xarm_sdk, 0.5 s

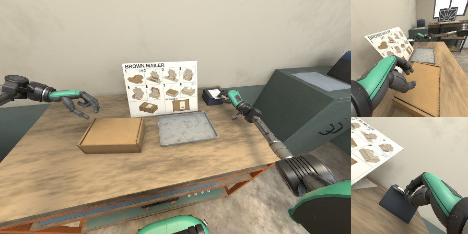R 693 -444 84, 81 20 -55, 53 14 84, 1, tips 15 37 125, 24 53 126, 7 52 126, -10 40 66, -21 39 59. L 573 243 165, -38 -47 -79, -49 83 -26, 25, tips 15 -27 125, 24 -67 126, 7 -67 125, -10 -41 66, -21 -39 59. Base. Head -12 37. Camera 144 -19 508, 69 -17 -70, -21 -98 3
right.set_servo_cartesian([693.0, -444.3, 83.9, 123.1, 0.3, 104.2])
right.set_gripper_position(6)
right.move_thumb(15.2, 37.0, 124.5)
right.move_index(23.6, 53.2, 125.7)
right.move_middle(6.6, 52.3, 126.0)
right.move_ring(-9.7, 40.3, 65.8)
right.move_little(-21.4, 39.2, 59.5)
left.set_servo_cartesian([572.9, 242.7, 164.6, -161.9, -33.4, -159.4])
left.set_gripper_position(223)
left.move_thumb(15.3, -26.6, 124.9)
left.move_index(24.0, -66.9, 125.7)
left.move_middle(6.7, -66.6, 125.4)
left.move_ring(-10.2, -40.7, 66.3)
left.move_little(-21.2, -39.0, 59.4)
base.move(0.0, 0.0, 0.0)
head.move(-12.4, 36.7)

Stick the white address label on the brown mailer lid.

right.set_servo_cartesian([693.2, -444.2, 83.0, 123.1, 0.3, 104.2])
right.set_gripper_position(0)
right.move_thumb(19.0, 69.3, 108.4)
right.move_index(19.5, 38.0, 117.4)
right.move_middle(4.4, 35.0, 115.6)
right.move_ring(-9.7, 40.2, 61.1)
right.move_little(-20.4, 39.2, 55.0)
left.set_servo_cartesian([573.1, 242.8, 164.4, -161.9, -33.4, -159.4])
left.set_gripper_position(224)
left.move_thumb(15.4, -26.6, 124.9)
left.move_little(-20.9, -39.1, 59.5)
base.move(0.0, -0.2, 0.0)
